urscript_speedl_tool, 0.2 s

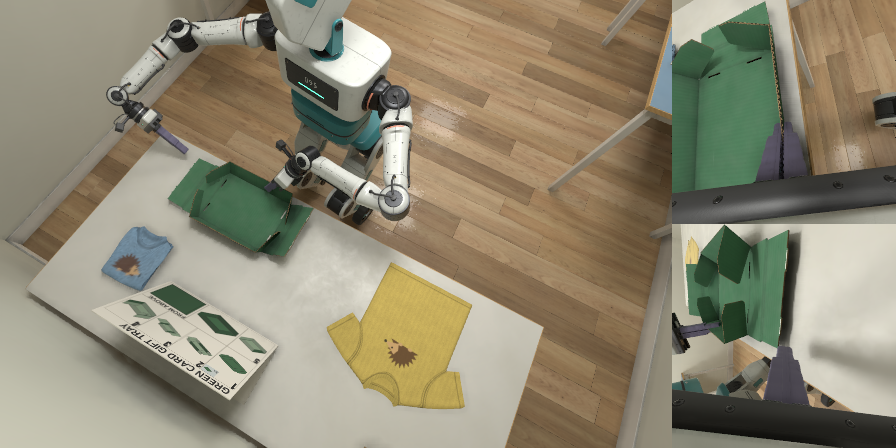R -532 1146 737, 66 66 -36, -56 75 35, 0. L -209 1158 593, -58 82 3, 44 28 85, 2. Base. Camera 1196, 2 93 36, 100 -3 0

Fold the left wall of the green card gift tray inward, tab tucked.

speedl(in_tool([0.012, 0.087, 0.052, 0.11, -0.08, -0.17]), a=5) # right
rq_move(255) # right
speedl(in_tool([0.003, -0.003, -0.019, 0.04, 0.19, -0.05]), a=5) # left
rq_move(255) # left
set_base([0.000, 0.000, 0.00])
